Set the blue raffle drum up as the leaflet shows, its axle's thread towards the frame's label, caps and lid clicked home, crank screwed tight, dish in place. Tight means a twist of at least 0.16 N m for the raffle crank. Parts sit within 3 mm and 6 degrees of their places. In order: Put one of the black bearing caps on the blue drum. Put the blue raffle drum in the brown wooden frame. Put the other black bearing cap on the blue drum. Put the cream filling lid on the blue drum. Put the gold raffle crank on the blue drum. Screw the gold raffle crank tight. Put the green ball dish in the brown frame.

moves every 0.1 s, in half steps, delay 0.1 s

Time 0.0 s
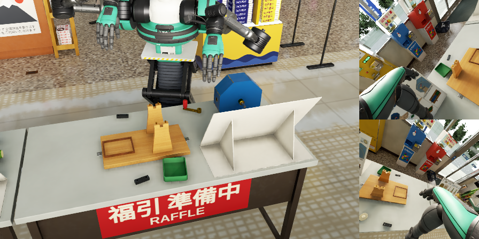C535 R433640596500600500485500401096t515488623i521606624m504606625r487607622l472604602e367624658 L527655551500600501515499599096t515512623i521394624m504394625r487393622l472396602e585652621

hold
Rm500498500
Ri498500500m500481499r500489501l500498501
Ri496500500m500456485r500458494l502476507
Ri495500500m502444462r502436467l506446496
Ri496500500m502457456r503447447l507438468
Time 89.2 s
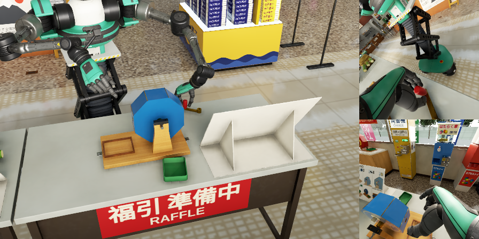C535 R439663538555582515525500403054t515500624i515594625m506543574r490541566l479539560e328641585 L506730616500600500594500465023t515474625i521437626m504435625r487434621l472434609e501651675

Lt500495500i500502500m500505500r500505500l500505500
Lt500499500m500505500r500505500l500505500
Li500500499m500505500r500505500l500505500
Lt500500499m500505500r500505500l500505500
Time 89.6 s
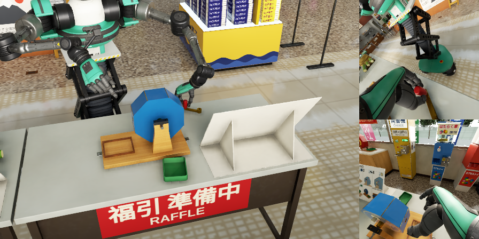C535 R439663538555582515525500403054t515500624i515594625m506543574r490541566l479539560e328641585 L506730616500600500594500465018t515472625i521438626m504441625r487440622l472440609e501651675

Lt500496499i500504499m500500499r500506500
Lt501489498i500507499m500501499
Lt501484496i500509498m500502498
hold
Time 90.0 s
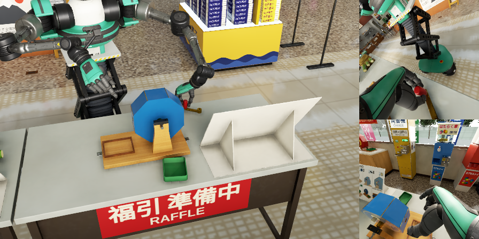C535 R439663538555582515525500403054t515500624i515594625m506543574r490541566l479539560e328641585 L506730616500600500594500465015t515471625i521439626m504441625r487446622l472444609e501651675

Li499509497m500504498r500501500l501501500
hold
hold
hold
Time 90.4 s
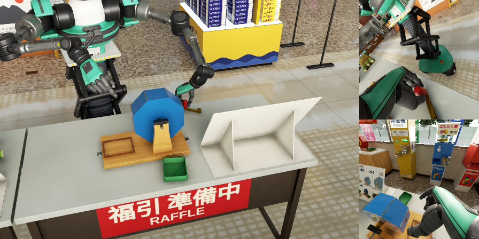C535 R439663538555582515525500403054t515500624i515594625m506543574r490541566l479539560e328641585 L506730616500600500594500465014t515470624i521439626m504442625r487447622l473445609e501651675

Rt500498500i501502500m500500506r500499502
Rt500494500i502506500m499505524r500498516l501498506
Rt500491499i504510499m498530544r499511541l500502528
Rt500490499i505510499m497554544r497548553l496527547
Rm498552527r498563540l492562537
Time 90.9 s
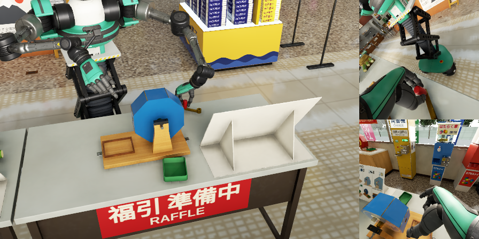C535 R439663538555582515525500403064t515494624i517600625m505548598r490538583l480536568e328641585 L506730616500600500594500465014t515470624i521439626m504442625r487447622l473445609e501651675

Rm501537508r499555516l491561517
Rm501517500r500524500l496538498
Rr500511498l500515494
hold
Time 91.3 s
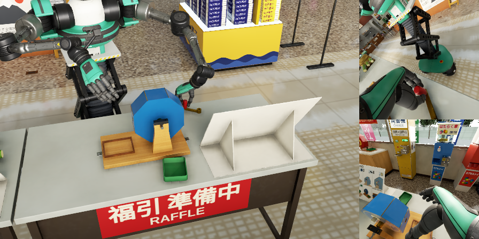C535 R439663538555582515525500403096t515488623i521606624m504603626r488602623l471598605e328641585 L506730616500600500594500465014t515470624i521439626m504442625r487447622l473445609e501651675

hold
R524518509 L491468497492504494500
R549538516 L479444492482512485500
R564548521e549512497 L463450484470520472500t502486496i499510497m501504499
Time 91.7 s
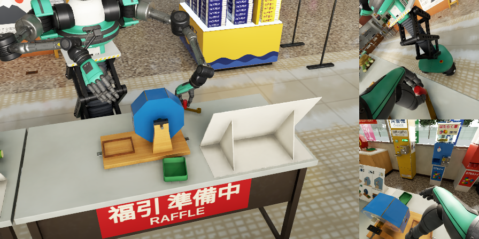C535 R440664538556582515525500403096t515488623i521606624m504606625r487607622l472604602e329642585 L506728615502600498593498464014t515470624i521439626m504442625r487447622l473445609e502650676

R561544518e548512499 L450478481460526462500t502484496i499511496
R549540514e540512500 L442492477455530458500t502483495i499512496
R535536510 L440496475452532457500t502482495m500505498e513476540
R523528507 L440498475452532457500
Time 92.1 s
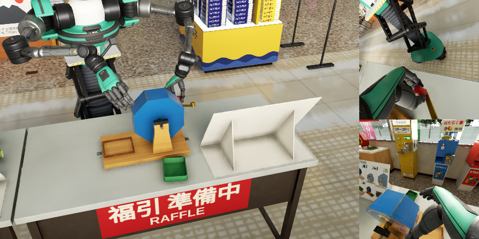C535 R452674541555582515526501403096t515488623i521606624m504606625r487607622l472604602e339645585 L498722610524593471581464453014t515470625i521439626m504442625r487447622l473445609e507642688

R514520506497500499500 L440496475452532457500
R508510504 L442498477452532457500
L444500476452532457500
L446502475454532456500
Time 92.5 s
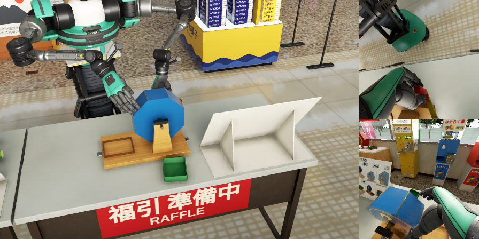C535 R456678542556582514526500403096t515488623i521606624m504606625r487607622l472604602e341647585 L486721603539566436552427457014t515469625i521439626m504442625r487447622l473445609e509640692

L447504473454532454500
L449504472452532455500
L450502470452530457500
L463502464461526464500
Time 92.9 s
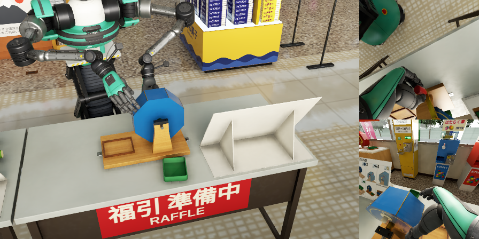C535 R456678542556582514525499403096t515488623i521606624m504606625r487607622l472604602e342647585 L475720597536527411517404478014t515469625i521439626m504442625r487447622l473445609e508646689

L478502459472518473500
L493502460484510484500
L504502467493504492500
L506500481
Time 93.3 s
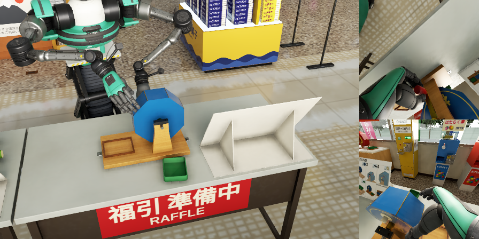C535 R456678542556582514525499403096t515488623i521606624m504606625r487607622l472604602e341647585 L469719588525501403496400498014t515469625i521439626m504442625r487447622l473445609e505653683

L504500494
hold
hold
hold
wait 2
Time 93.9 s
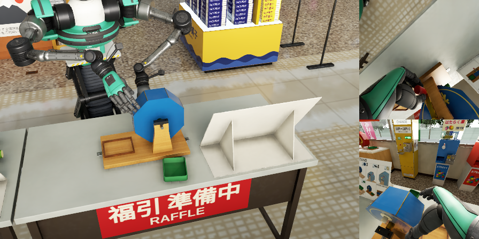C535 R456678542556582514525499403096t515488623i521606624m504606625r487607622l472604602e341647585 L470719586525500403495400498014t515469625i521439626m504442625r487447622l473445609e504653682

hold
Lt501483495i500514496
hold
hold
hold
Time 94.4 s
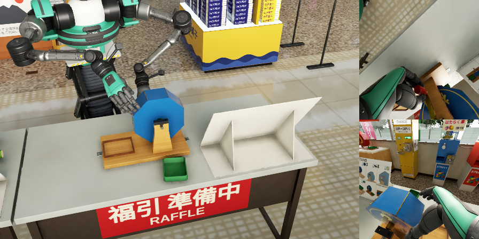C535 R456678542556582514525499403096t515488623i521606624m504606625r487607622l472604602e341647585 L470719586525500403495400498013t515469625i522439627m504442625r487447622l473445609e504653682

hold
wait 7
Lt503483495i498513495
hold
hold
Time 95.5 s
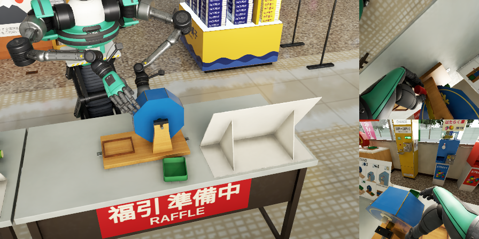C535 R456678542556582514525499403096t515488623i521606624m504606625r487607622l472604602e341647585 L470719586525500403495400498013t514469625i522440627m504442625r487447622l473445609e504653682

hold
hold
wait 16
R513520500500502500500t500503501i500497501m500497500r500497500l500498501
R525538500
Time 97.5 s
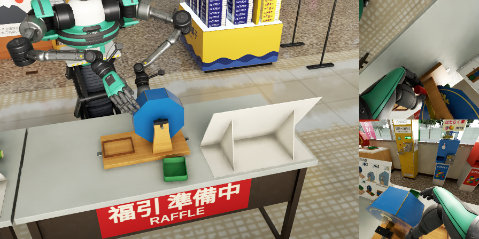C535 R456678542556582514525499403096t515488623i521606624m504606625r487607622l472604602e341647585 L470719586525500403495400498014t515469625i521439626m504442625r487447622l473445609e504653682

R528544503503502501500m500498500
R522530503l500499501
R512516505
Rl500500501
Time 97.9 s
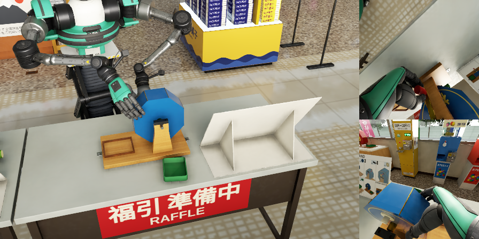C535 R461686543555582515524501403096t515491624i521603625m504603625r487604622l472602603e347650586 L470719586525500403495400498014t515469625i521439626m504442625r487447622l473445609e504653682

hold
Rl500501500 Lt504483495i499514495
R500500500
hold
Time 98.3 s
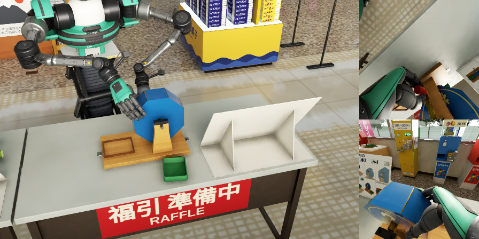C535 R461687543555582514524501403096t515491624i521603625m504603625r487604622l472601604e347650586 L470719586525500403495400498014t515469625i521439626m504442625r487447622l473445609e504653682

Rt500506500i500493500m500495500r500495500l500498501
Rl500499501
Rt500505500m500495500r500495500
Rt500505500i500495500m500495500r500495500l500499501
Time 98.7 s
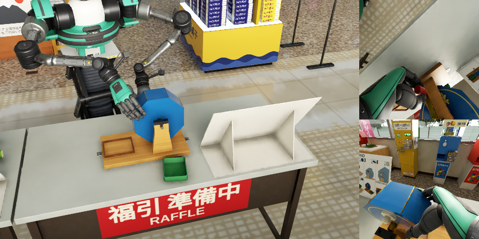C535 R461687543555582514524501403088t515496624i521597625m504600625r488600622l472601604e347650586 L470719586525500403495400498013t516469625i521439626m504442625r487447622l473445609e504653682

Rt500506500i500494500m500495500r500495500l500496502
Ri500494500m500495500r500495500l500496502
Rt500506500i500499500m500495500r500495500
Rt499501500m500495500r500495500l500497501
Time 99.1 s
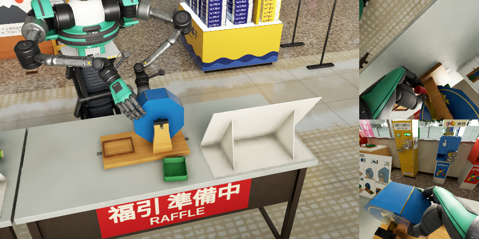C535 R462687543555582514524501403078t516501624i521593625m504594625r488594622l472597606e347650586 L470719586525500403495400498013t516469625i521439626m504442625r487447622l473445609e504653682

Rt500509501i500494501m500498500r500499500l500494503 Lt501483495
Rt500516500i500489501m500497500r500498500l500493503
Rt501524500i500486501m500495500r500497500
Rm500494500
Ri499486500
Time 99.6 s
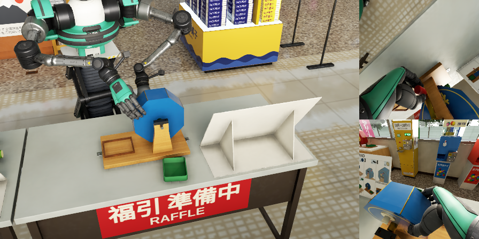C535 R462687543555582514524501403075t515503624i521593625m504594625r488594621l472590609e347650586 L470719586525500403495400498013t515469625i521439626m504442625r487447622l473445609e504653682

hold
hold
L503502489499500503500
L504504480499502503500e496494489
L506502479
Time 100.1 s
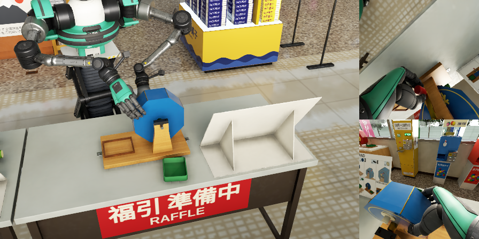C535 R462687543555582514524501403075t515503625i521593625m504594625r487594621l472589609e347650586 L470719585525500403496400499013t515469625i521439626m504442625r487447622l473445609e504653682

L503500484
L503500489
L501498491
L500498494
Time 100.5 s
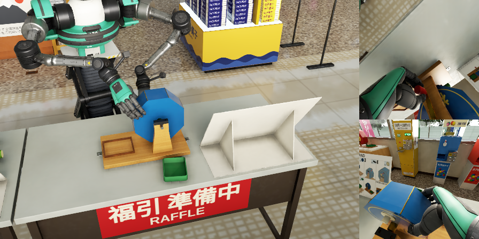C535 R462687543555582514524501403075t515503625i521593625m504594625r487594621l472589609e347650586 L471720581524500403496400499013t515469625i521439626m504442625r487447622l473445609e503652679

L498498494
L501500497
L506498500
L504498499
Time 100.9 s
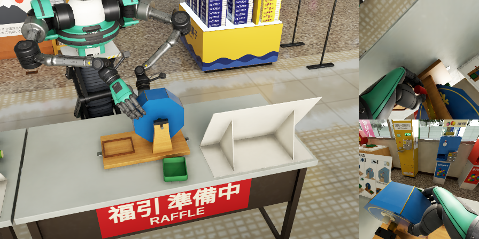C535 R462687543555582514524501403075t515503625i521593625m504594625r487594621l472589609e347650586 L471720580524500403496400499013t515469625i521439626m504442625r487447622l473445609e503652678

L497498497
L497498497
L501498497
hold
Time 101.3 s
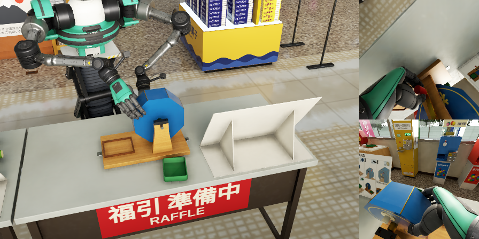C535 R462687543555582514524501403075t515503625i521593625m504594625r487594621l472589609e347650586 L471720580524500403496400499013t515469625i522439626m504442625r487447622l473445609e503652678

hold
hold
L499498496499500503500
L498496492499500504500
L499498492499500504500
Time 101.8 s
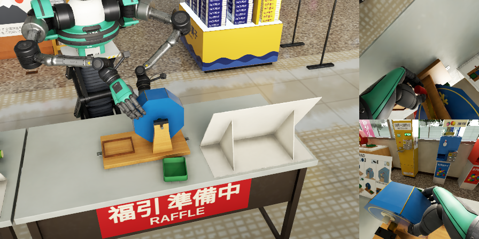C535 R462687543555582514524501403075t515503625i521593625m504594625r487594621l472589609e347650586 L471720579524500403497400499013t515469625i522439626m504442625r487447622l473445609e503652678

L501498491
L502498493
L503498495499500498500
L505498496501500491500
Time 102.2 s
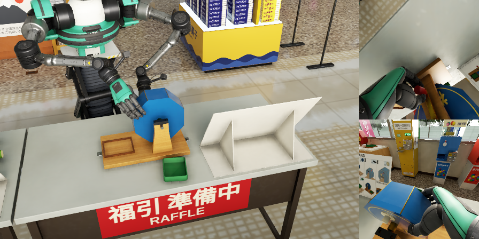C535 R462687543555582514524501403075t515503625i521593625m504594625r487594621l472589609e347650586 L472720578524500403499400499013t515470625i521440626m504442625r487447622l473445609e503652678

L510496499503500484500
L513496500504500480500
L514496504506500479500
L508496506504500486500
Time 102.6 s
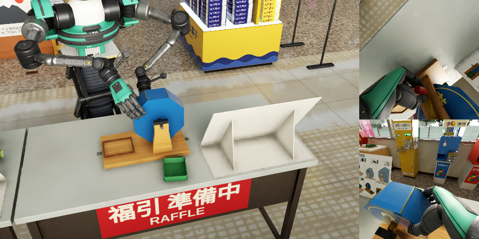C535 R462687543555582514524501403075t515503625i521593625m504594625r487594621l472589609e347650586 L473719578524500403490401497013t515470625i521440626m504442625r487447622l473445609e502652676

L502498508
L498498507
hold
hold
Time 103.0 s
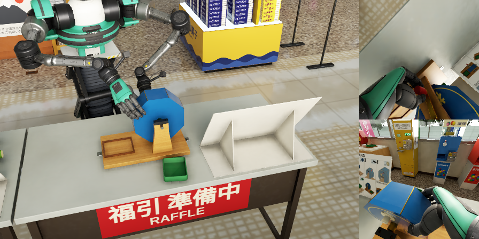C535 R462687543555582515524501403075t515503625i521592625m504593625r487594621l472589609e347650586 L474719579524500403484401496014t515470625i522440626m504442625r487447622l473445609e502651676

hold
L497500505t501491498i499507498m501503499
L498500507t501500500i500501500m500501500
Lt500501500i500499500m500499500r500499500l500499500
L498500507t500501500i500499500m500498500r500498500l500498500
Lt500502499i500498499m500498499r500497500l500497500
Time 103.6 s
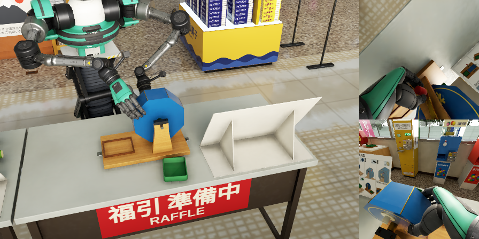C535 R462687543555582515524501403075t515503625i521592625m504593625r487593621l472589609e347650586 L474719579524500403484401496017t516471625i522438627m504441626r487447622l473445609e502651676

L499498503t500503499i500498499m500497499r500496500l500496500
L503494501t500507499i500491499m500491499r500491500l500491500
L507488502t500511500i500488500m500486500r500480500l500483500
L509486503t500511500i499487499m500485500r500483500l499485501
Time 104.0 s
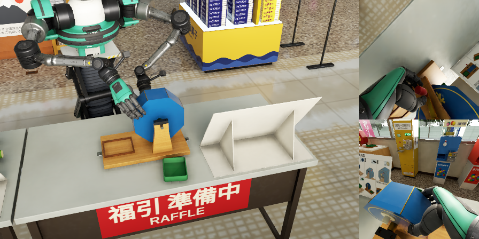C535 R462687543555582515524501403075t515503625i521592625m504593625r487594621l472589609e347650586 L474718580524500403484401496027t515476624i522433626m504435625r487440621l473438609e502651677

Rt500522499r500496501 L507486502t500507500l500487500
Li500496500r500493500l500492500
hold
hold
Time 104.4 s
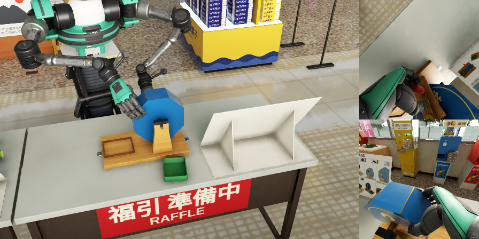C535 R462687543555582514524501403075t515503625i521592625m504593625r487593622l472589609e347650586 L475716580524500403484401496047t515484624i521422625m504422625r487424622l472421610e503649678

hold
Lt500490500i500507500r500507500
Lt499479500i501508501r498509502
Lt500477499i501511500r499512500
Lt501478498i500512499r500513499
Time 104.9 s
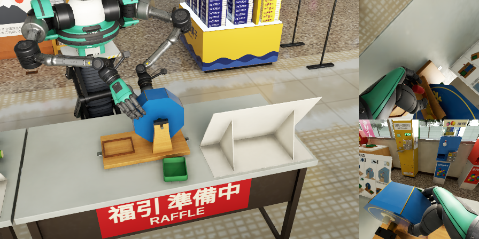C535 R462687543555582514524501403075t515503625i521592625m504593625r487593622l472589609e347650586 L475716580524500403484401496037t515477624i522427626m504422625r487427622l472420610e503649678

Li499513498r501514497
L501498502i499513497r501513497
Lt501494499i499513497r501511497
Lt501493498i499511497r502511497
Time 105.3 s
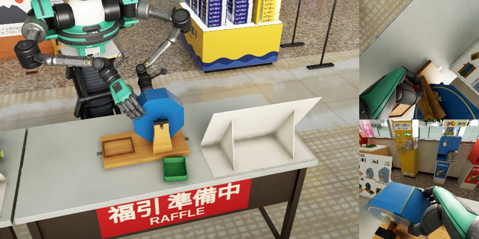C535 R462687543555582514524501403075t515503625i521592625m504593625r487593622l472589609e347650586 L475716580524500403484401496010t516456623i521442624m504422625r487443620l472420610e503649678

L500500500t500495498r502512495
Lt500497499r502512495
Lt500498499r501508496
Lr501501500
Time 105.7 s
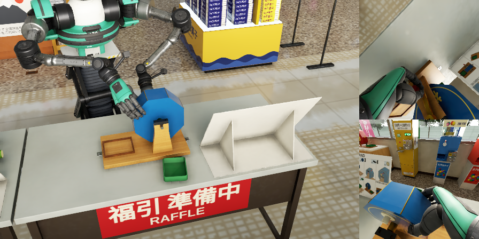C535 R462687543555582514524501403075t515503625i521592625m504593625r487593622l472589609e347650586 L476716580524500403484401496007t516457623i521447624m504422625r489456616l472420610e503649678

L503498501r500492503
L516494503r500488504
L532488509r499488504
L548474512t501497499r497487504
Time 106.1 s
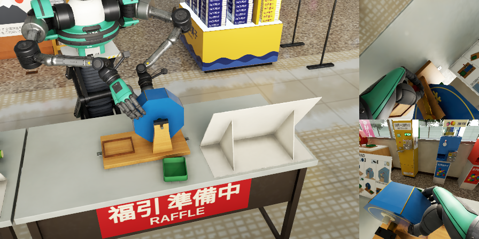C535 R461687543555582514524501403075t515503625i521592625m504593625r487593622l472589609e347650586 L477716580524500403484401496008t516458623i521447623m504422625r489453617l472420610e504649679

L557460515t501497499r495489503
L555438514r496494502
Rt501522499i500486501r501497500 L545420511r498504500e516452549
L520408504r501511498
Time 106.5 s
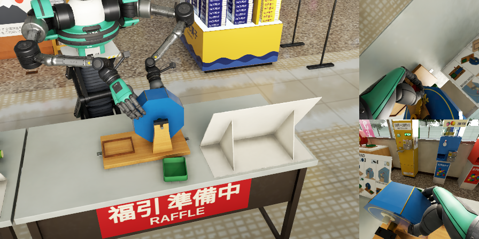C535 R462687543555582514524501403075t515503625i521592625m504593625r487593622l472589609e347650586 L487708583524501403484401495008t515458623i521448623m504422625r485440621l472420609e508644689

L495404497m500502500r502510498
L467408490
L447418486m500505500
L426440480i500506497m500505500r500501500
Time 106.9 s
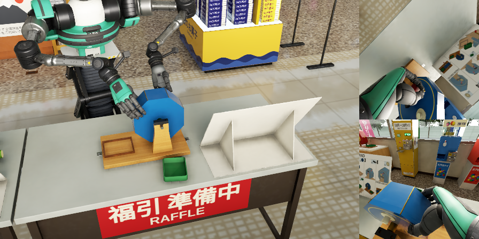C535 R462687543555582514524501403075t515503625i521592625m504593625r488593622l472589609e347650586 L488689583524501403484401495008t515458623i521448623m504421625r487450619l471420610e509635694

L411460478i499510495
L406488476i499511494m500501500
L407512478i499507497m500498500e463498413
L415538479i500504499m500497500
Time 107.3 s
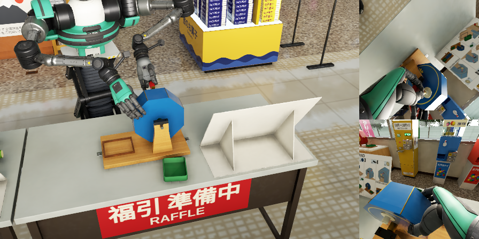C535 R461687543555582514524501403075t515503625i521592625m504593625r488594622l472589609e347650586 L471681579524501403484401495006t515459624i520450622m504426625r487451619l472420610e505631682

L427558484i500503499m500497500
L448580489i500503499
L470588493
L497592499500500500500
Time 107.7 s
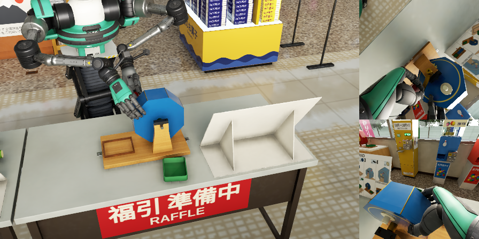C535 R461687543555582514524501403075t515503625i521592625m504593625r488593622l472589609e347650586 L456692575524500403484401496008t515459624i521449623m504422625r487451619l472420610e498636667

L521590506
L544580513i500506497m500501500
L562568518i499509495e521520531
L578546521e529504543
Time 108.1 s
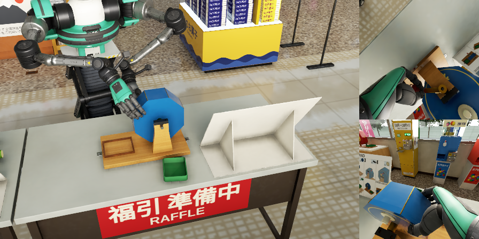C535 R461687543555582514524501403075t515503625i521592625m504593625r488593622l472589609e347650586 L460710576525500403483401496008t515459624i521449623m504422625r487451619l472420610e497646666

Rt502521499m499494500r499497500 L589522522i499505498
L592494523i500503499
L590470524i500502499
L576444520
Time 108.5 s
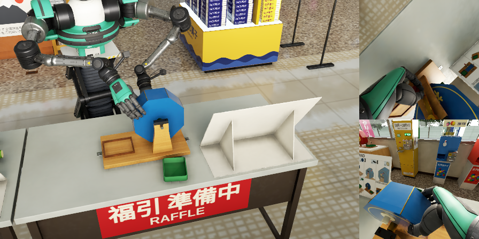C535 R462687543555582514524501403075t515503624i521592625m504593625r487593622l472589609e347650586 L477716580524500403484401496008t515460624i520450623m504423625r487451619l472420610e503646677

L559428514
L536414507
L515406501e507452535
L488404495r500501500e501452516
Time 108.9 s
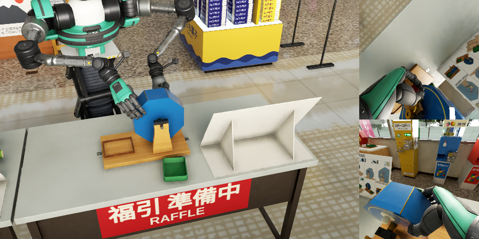C535 R462687543555582514524500403075t516503624i521592625m504593625r487593622l472589609e347650586 L490703583524501403484401495009t515459624i520449623m504422626r487451619l472420610e508638690

R500498500500500500500 L463410491m500502499e494458494
L438426484i500505499m500503499e488468468
L420442480i500508497m500504498e481472447
L408470477i500510496m500504499e476478432
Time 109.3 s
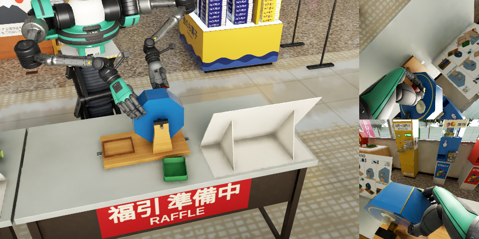C535 R462686543555582514524500403075t515503624i521592625m504593625r487593622l472589609e347650586 L484684582525500403484401496008t515459624i520449623m504422625r487452619l472420610e507629690

L404492476i499512493m500500501
R498500501 L408522477m500498501
L418542480i499506496
L434564484i500501499
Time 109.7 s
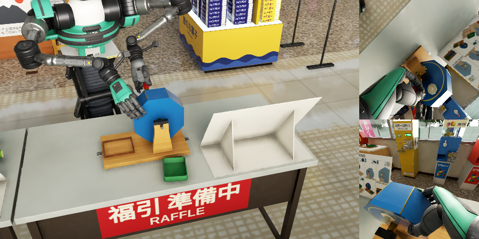C535 R462687543555582514524500403075t516503624i521592625m504593625r487593622l472589609e347650586 L465682577525501403484401495008t514461624i520453621m504424625r487452619l472420610e501626675

L452580488i501500500
L478590497i500501500
L501594502
L528588510e501542502
